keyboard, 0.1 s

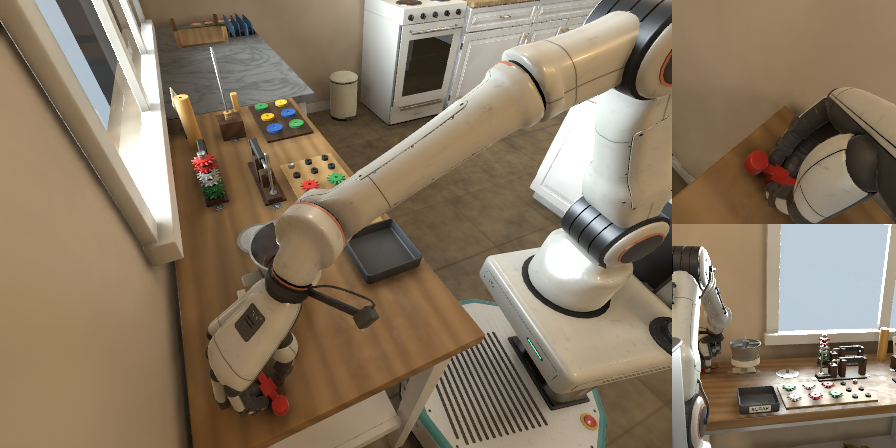R -116 552 193, 0 100 0, -76 0 -65, 17, tips 21 46 176, 34 85 178, 9 85 178, -14 60 80, -31 60 72. Camera 1414, -1 70 72, 100 1 0

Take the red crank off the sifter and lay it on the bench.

> x3 thumb -1 -10 3 index 1 6 1 middle 0 4 1
